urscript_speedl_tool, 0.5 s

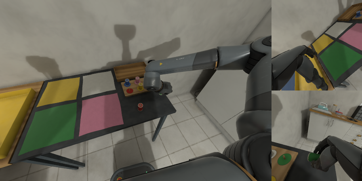R 162 475 425, -5 93 37, 99 0 15, 24, tips 17 24 123, 25 65 124, 6 66 124, -13 42 57. L -550 322 103, 0 100 0, 21 0 -98, 96, tips 17 13 122, 29 -106 123, 6 -107 125, -18 -107 121. Base. Head -12 48. Camera 553, 0 74 67, 100 0 0

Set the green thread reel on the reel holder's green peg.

speedl(in_tool([0.035, -0.013, -0.001, 0.12, -0.34, -0.40]), a=5) # right
rq_move(230) # right
set_thumb([0.001, 0.003, -0.001]) # right
set_index([0.000, 0.000, 0.000]) # right
set_middle([0.000, 0.000, 0.000]) # right
set_ring([0.000, 0.002, -0.002]) # right
speedl(in_tool([0.000, 0.000, 0.000, 0.00, 0.00, 0.00]), a=5) # left
rq_move(0) # left
set_thumb([0.000, 0.000, 0.000]) # left
set_index([0.000, 0.000, 0.000]) # left
set_middle([0.000, 0.000, 0.000]) # left
set_ring([0.000, 0.000, 0.000]) # left
set_base([0.000, 0.000, 0.000])
set_head([0.00, 0.00])
